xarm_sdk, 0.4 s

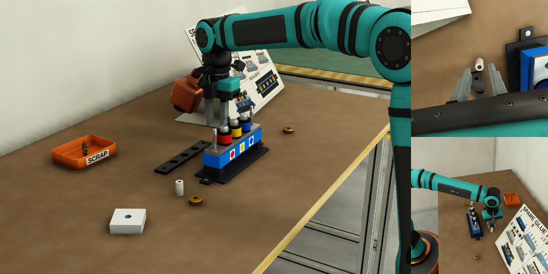R 599 -395 56, 0 0 -100, -97 24 0, 30. Camera 205 878 573, 29 -87 -39, -95 -31 -1
arm.set_servo_cartesian([599.2, -395.1, 56.1, 179.8, 0.2, -103.7])
arm.set_gripper_position(232)

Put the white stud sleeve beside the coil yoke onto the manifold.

arm.set_servo_cartesian([599.0, -394.1, 32.5, 179.8, 0.2, -103.7])
